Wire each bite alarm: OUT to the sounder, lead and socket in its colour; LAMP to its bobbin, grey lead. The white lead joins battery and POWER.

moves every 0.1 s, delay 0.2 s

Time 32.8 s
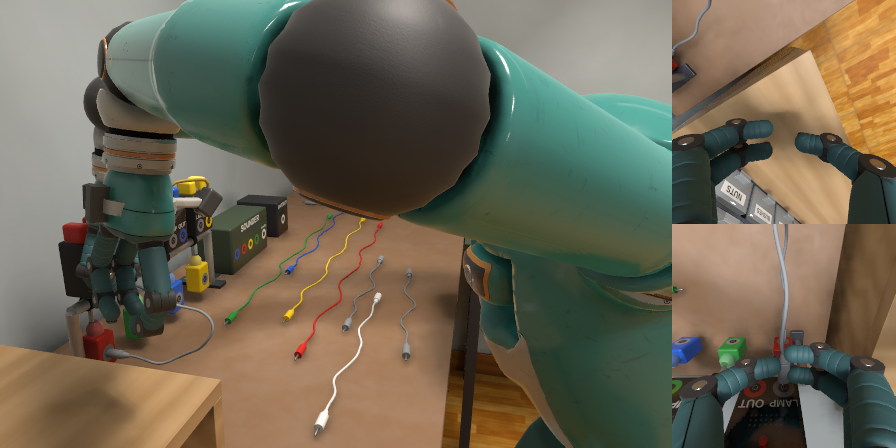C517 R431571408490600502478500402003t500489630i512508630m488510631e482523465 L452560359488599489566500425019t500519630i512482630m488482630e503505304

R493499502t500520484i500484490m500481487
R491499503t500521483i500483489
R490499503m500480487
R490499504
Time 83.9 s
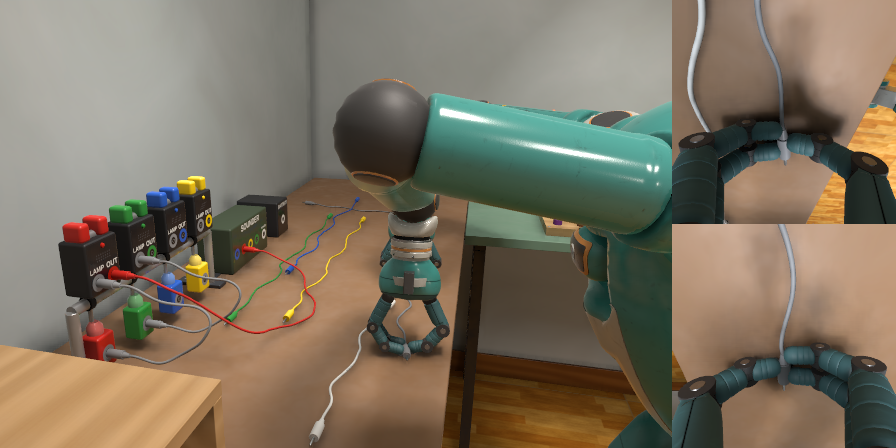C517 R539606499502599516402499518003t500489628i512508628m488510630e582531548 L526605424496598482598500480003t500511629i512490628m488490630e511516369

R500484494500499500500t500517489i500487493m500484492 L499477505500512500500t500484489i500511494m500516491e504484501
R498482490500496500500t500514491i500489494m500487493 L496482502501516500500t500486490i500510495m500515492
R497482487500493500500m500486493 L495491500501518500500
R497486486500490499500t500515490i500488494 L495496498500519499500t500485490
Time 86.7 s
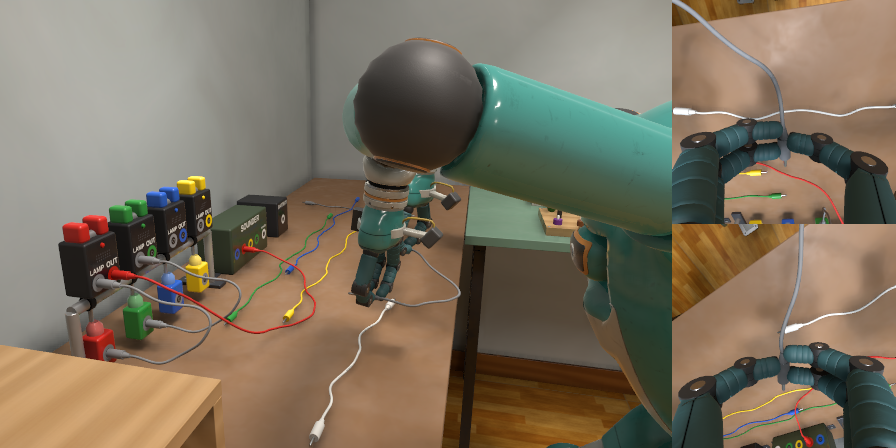C517 R530578464489599511433501426003t500489629i512508630m488509631e560521529 L512583423489599505455499411003t500511629i512491629m488490631e514508347

hold
B503498501
B512493505
B524486511
R498502502 B535479517
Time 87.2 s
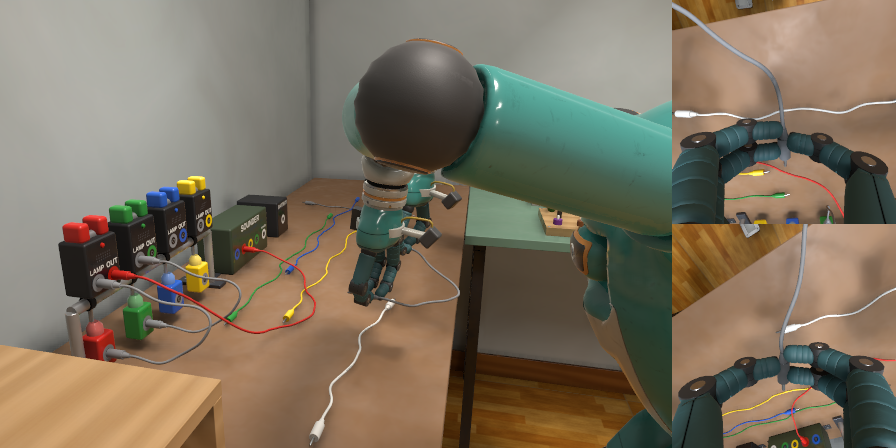C517 R530578464489599511434500425003t500489629i512508630m488509631e560521529 L512583423489599505454499411003t500511629i512491629m488490631e514508347

B544473521
B550470523
B553468524
B552469524
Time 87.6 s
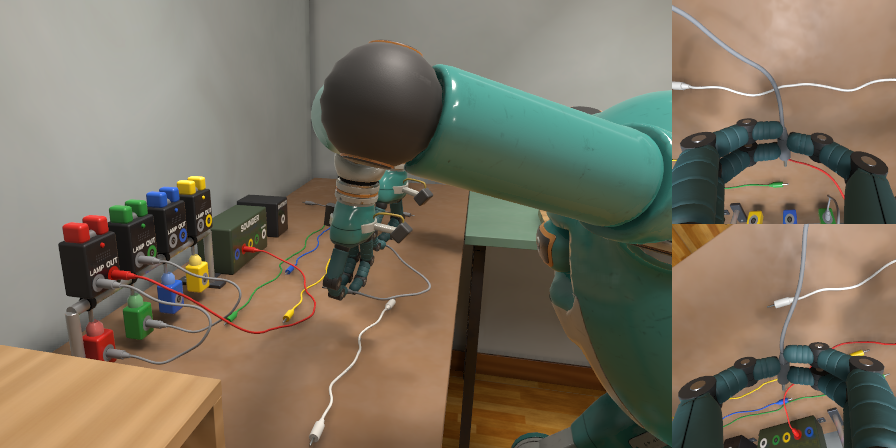C517 R517578471488599510437500422003t500489629i512508630m488509631e544521537 L501583429489599504458499409003t500511629i512491629m488490631e506508353

B547472522
B539477519
B528483514
L502500499500500500500 B516490508
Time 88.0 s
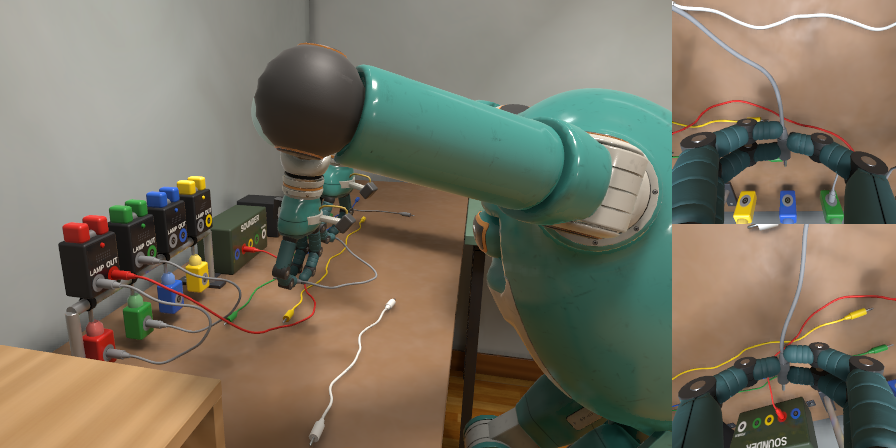C517 R495579481488599509443500418003t500489629i512508630m488509631e517521549 L482583439489599503465499406003t500511629i512491629m488490631e493508363

L502499499
hold
hold
hold
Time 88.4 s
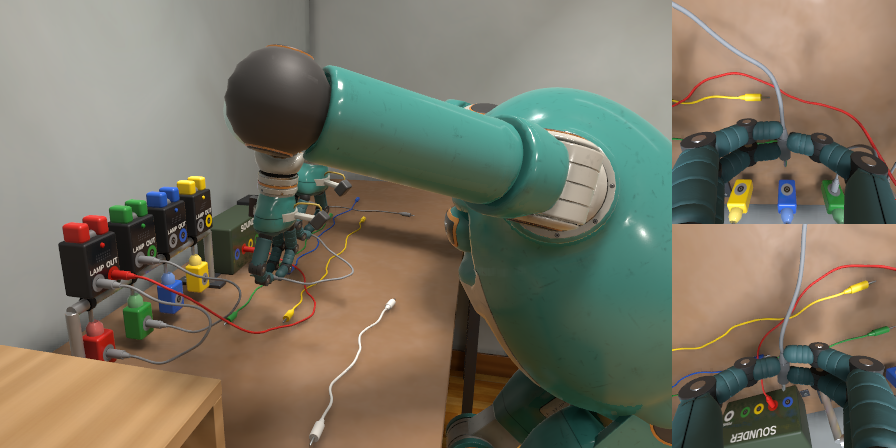C517 R486579485488599509445500416003t500489629i512508630m488509631e507521553 L474583442489599503467499405003t500511629i512491629m488490631e488508367

hold
hold
hold
R490499502 L483503504
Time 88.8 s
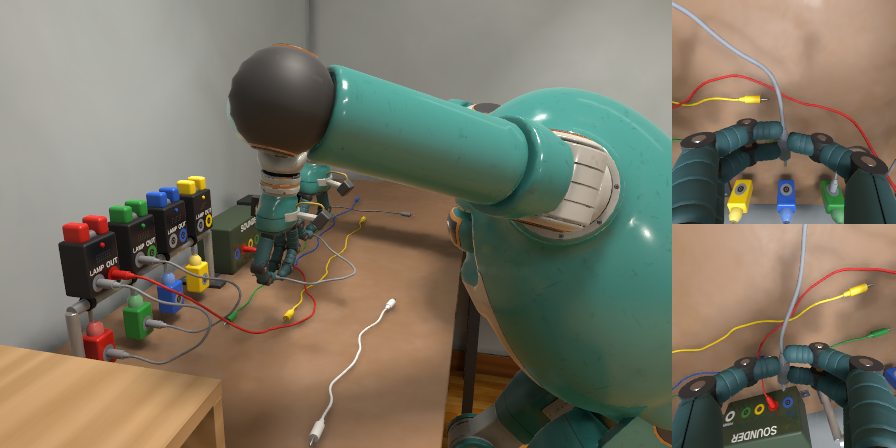C517 R487578484487599509445500416003t500489629i512508630m488509631e507521553 L475583441489599503467499405003t500511629i512491629m488490631e488508366

R479499505 L465507509
R472499507 L455511511
R472498507 L455513511t500484489i500511494m500516491e491511518
R476498505500500501500 L460516510501500501500t500482487i500513493m500518490
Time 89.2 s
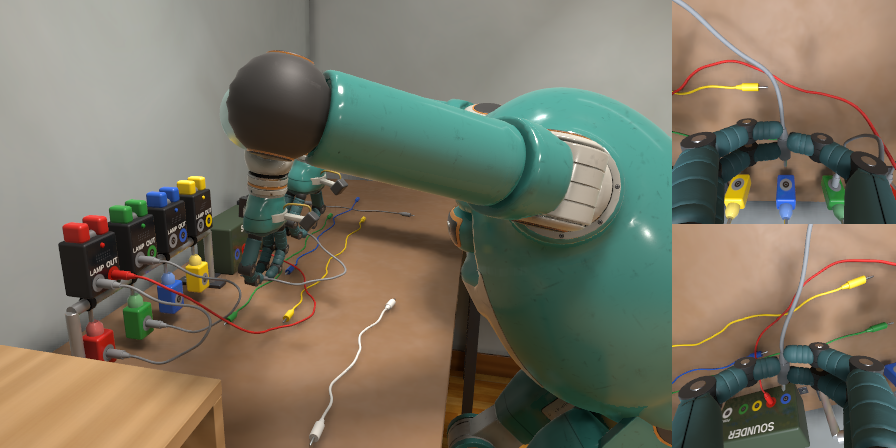C517 R483578485487599509445500416003t500489629i512508630m488509631e507521553 L468584443489599503467499405003t500511629i512491629m488490631e487510369

R481498504 L468520508t500480485i500514491m500519488
R484499503 L477521506t500479484i500515491m500520488
R487499503 L486518504t500480485i500514491m500519488
R493500502 L493510502t500483488i500512493m500517490
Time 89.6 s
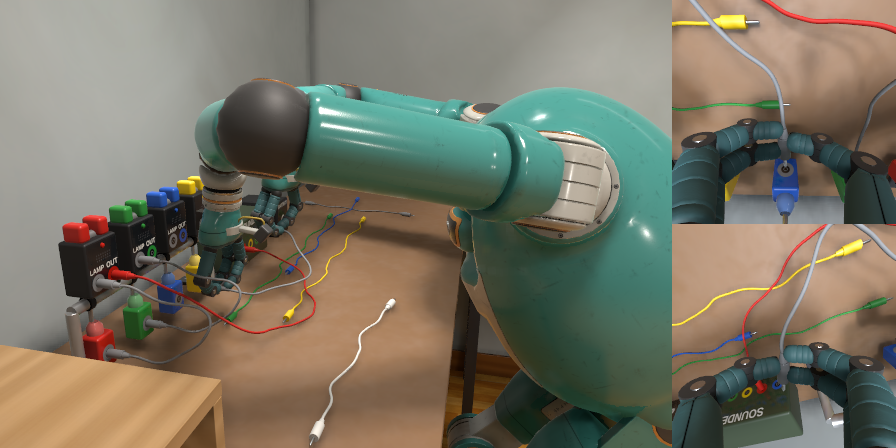C517 R473577488487599509445500416003t500489629i512508630m488509631e507522553 L451591447489599503467500405003t500511629i512491629m488491631e483517377

Lt500485489i500511494m500516491
L500500500
hold
hold
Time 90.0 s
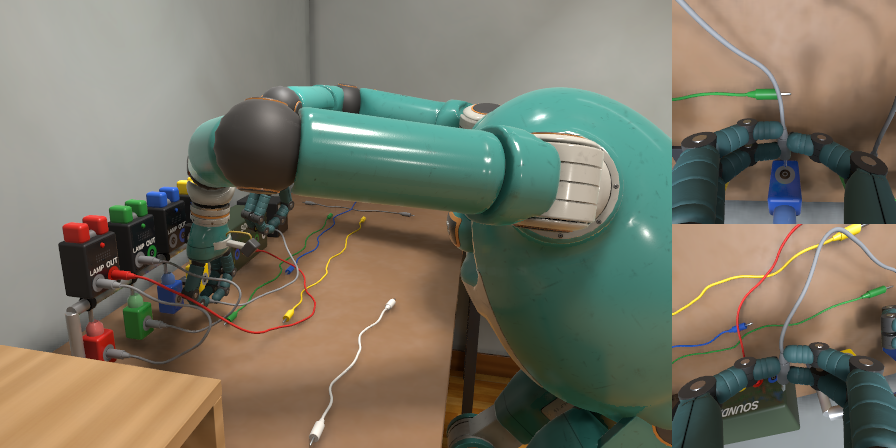C517 R469577489487599509445500416003t500489629i512508630m488509631e507522552 L447596449489599503467500406003t500511630i512491629m488491631e482520379

L498500500499501500500
L496500501499503500500
L494500501499503499500
L494500501499503499500
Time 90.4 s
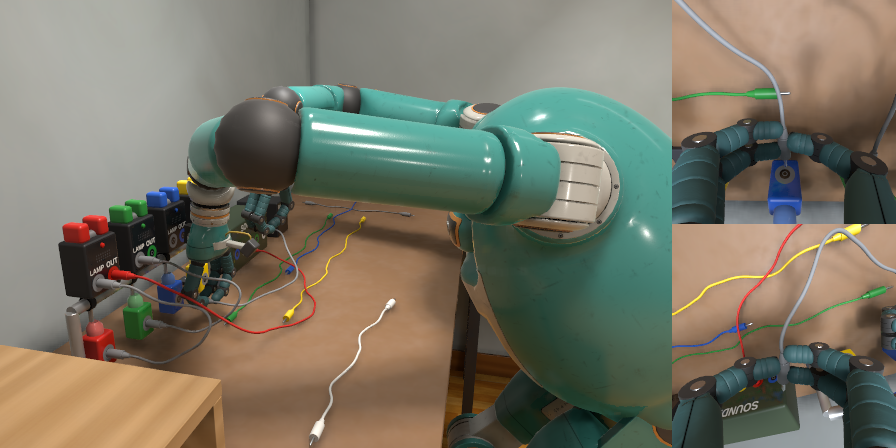C517 R469577489487599509445500416003t500489629i512508630m488509631e507522552 L447596449489599503466499406003t500511630i512491629m488491631e482520379

L495501502
L495501502
L495501501
L494501501
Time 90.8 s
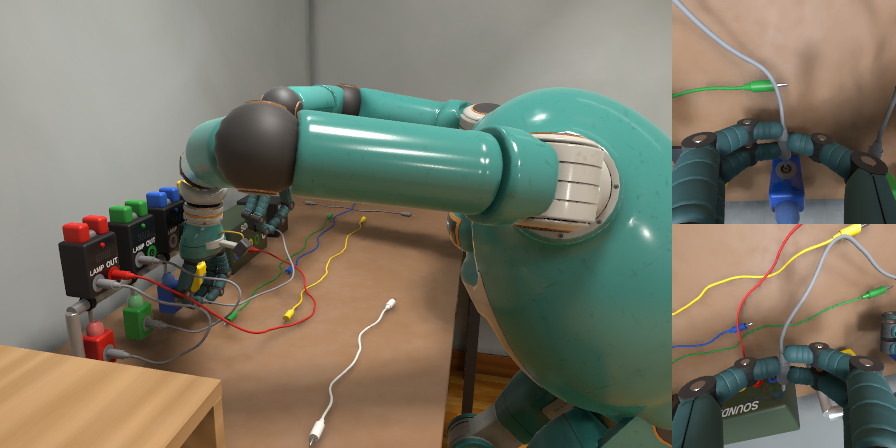C517 R469577489487599509445500416003t500489629i512508630m488509631e507522552 L444597449490599502463498407003t500511630i512491629m488491631e481521381

L495500502
L495499502
L494498502
L493498502t500482487i500512493m500517490
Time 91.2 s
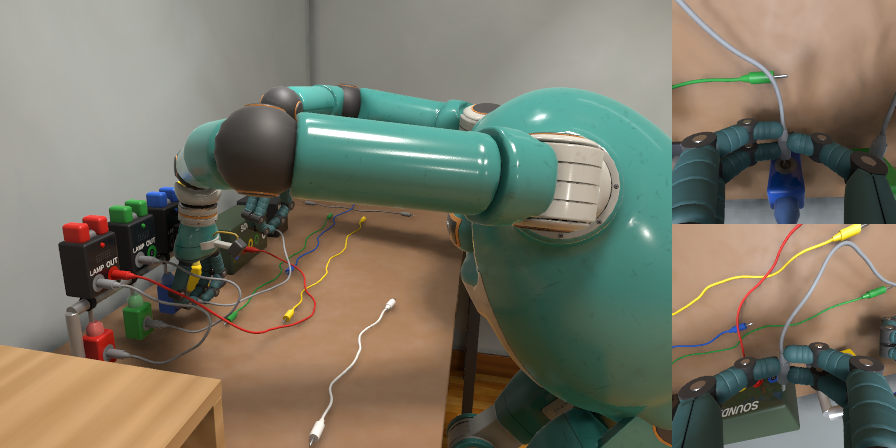C517 R469577489487599509445500416003t500489629i512508630m488509631e507522552 L442597450490600502463498407003t500511630i512491629m488491631e481522383

L492499502t500480485i500514491m500519488
L492499502t500478482i500516490m500521486
L491498502
L489498503t500479483
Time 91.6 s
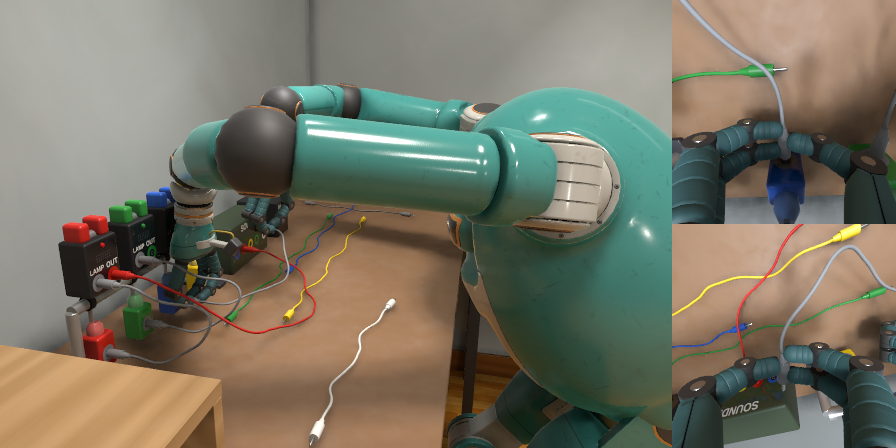C517 R469577489487599509445500416003t500489629i512508630m488509631e507522552 L441597450491600502463498407003t500511630i512491629m488491632e480522384

L489498503
L491499503
L492498502
hold
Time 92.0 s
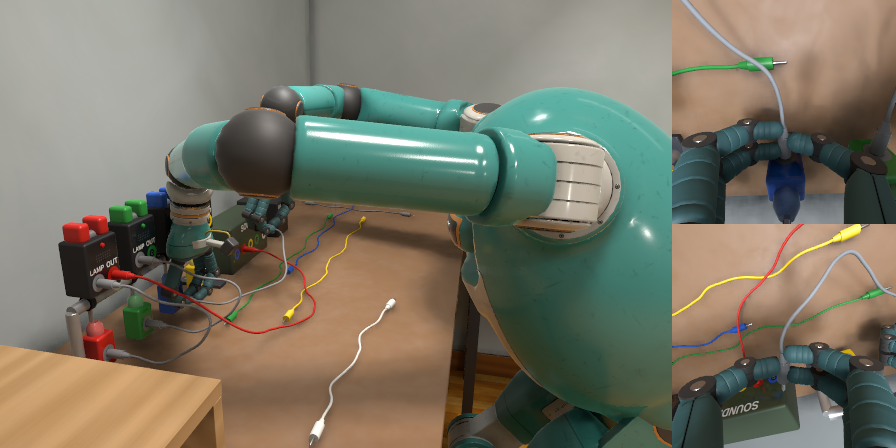C517 R469577489487599509445500416003t500489629i512508630m488509631e507522552 L439597451491600502463498407003t500511630i512491630m488491632e480523385

hold
L496499501t500480484i500515491m500519488e500495502
L499500500500500500500t500488490i500507495m500511492
L500500500t500501497i500497499m500498497
Lt500508500i500492501m500492499
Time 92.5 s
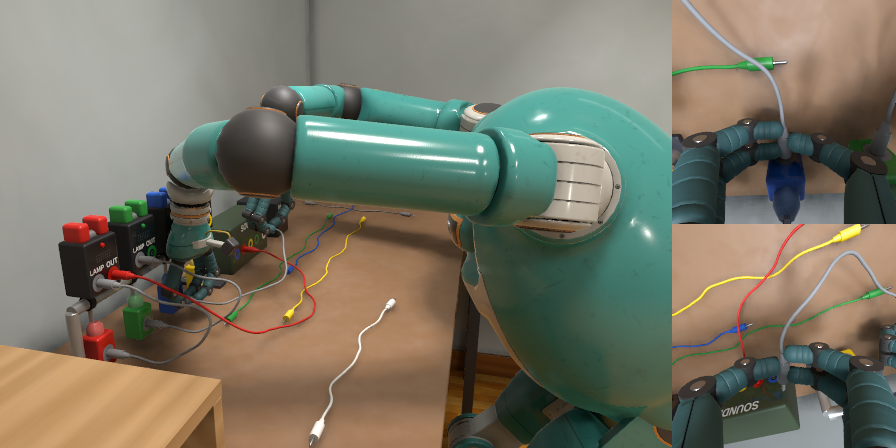C517 R469577489487599509445500416003t500489629i512508630m488509631e507522552 L439597451491600502463498407003t500511630i512491630m488491632e480522385

Lt500508501i500491502m500491500
L501498500t500508501i500492502m500492501
L505488499t500503500i500496501m500497500
L510475497500498500500i500499500
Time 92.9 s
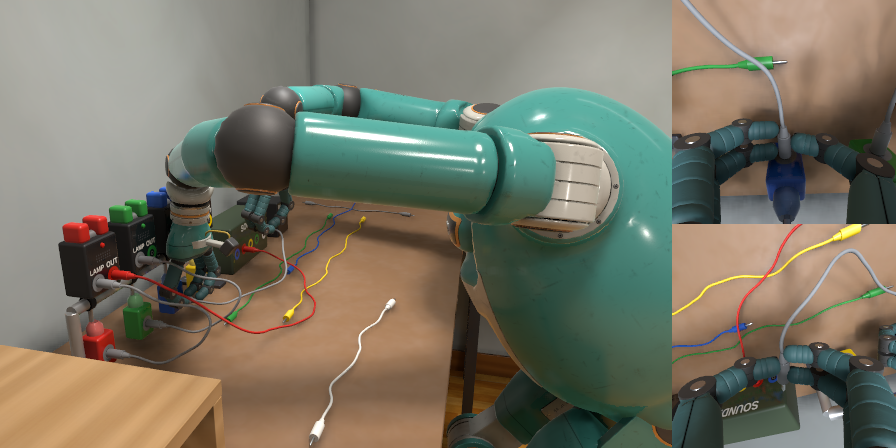C517 R469577489487599509445500416003t500489629i512508630m488509631e507522552 L439597451491600502463498407014t500516629i512486630m488485630e480522385

L511462494500492500500t500499500
R499499498500499500500 L510455491500486501500
R496496489500497500500 L509455489500483501500e509474488
R492492478500495499500 L509459485501481500500e510474487
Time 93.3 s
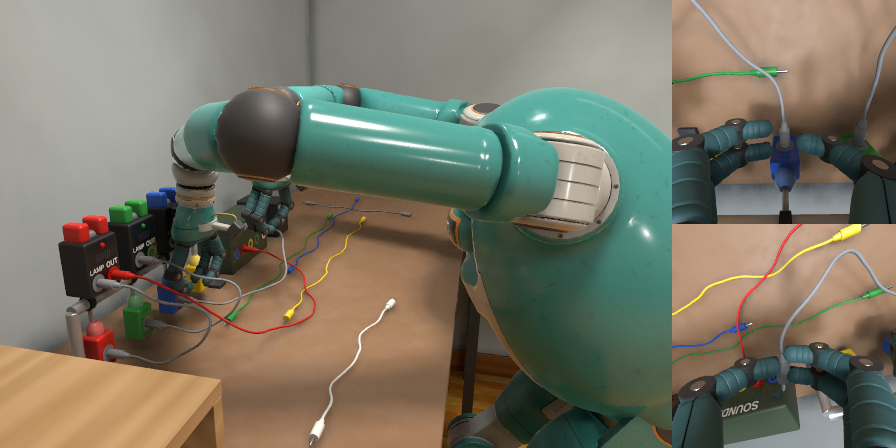C517 R469577489487599509445500416003t500489629i512508630m488509631e507522552 L443587449491600501468498405020t500520629i512482631m488482630e482517382

R487488468499492499500 L511466476501481500500
R484485460499490499500 L514472467500481501500
R483485455500489499500 L519480459500482501500
R483483454500488499500e487489454 L522485453500483501500
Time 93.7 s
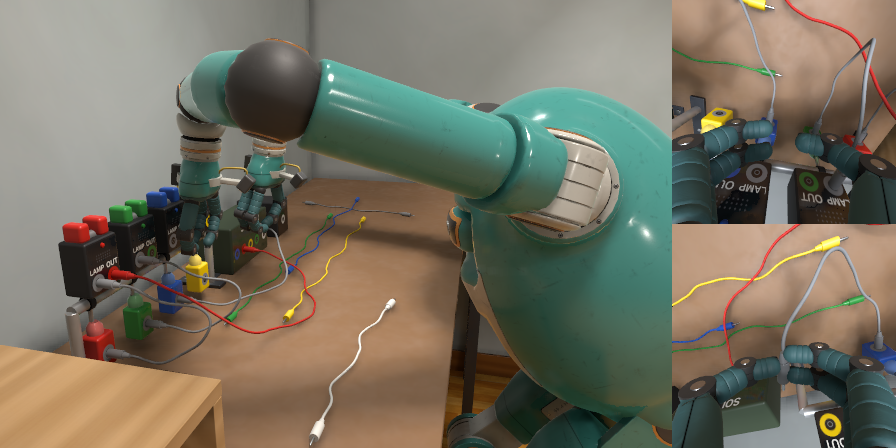C517 R466574480487599507452500413003t500489629i512508630m488509631e503521545 L446569442489599500494499400020t500519630i512482631m488482630e486506375

R482484454499488498500 L523489450500483500500
R481486455499489498500 L522490451500483500500e528493459
R479495463499490499500 L520493456500482500500
R478505473500492500500t500517488i500486492m500484491 L518498462499481500500
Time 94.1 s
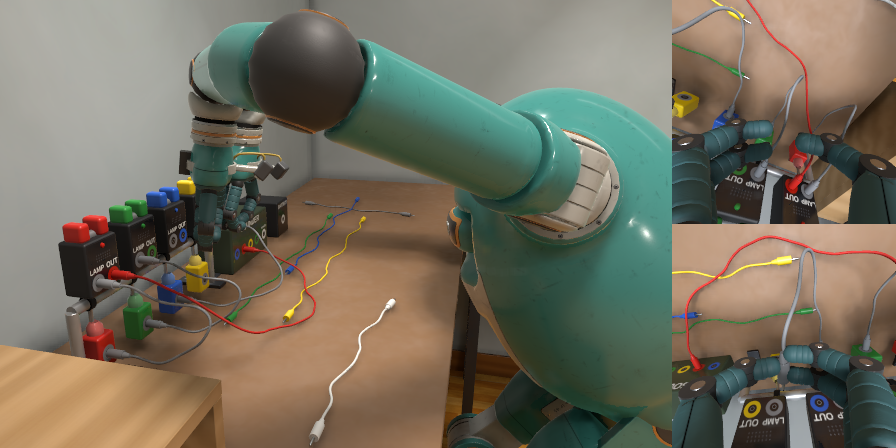C517 R458568461489599504467501406003t500489629i512508630m488509631e497518525 L455562423487599497520499402020t500519630i512482631m488482630e495502357

R481515487t500519486i500485490m500483489 L513507472499481500500
R486517497t500517488i500486492m500484491 L508512482500481501500
R492511502499500501500m500485491 L505516488500481501500
R498504502t500515490i500488493m500486492 L504515491499482500500
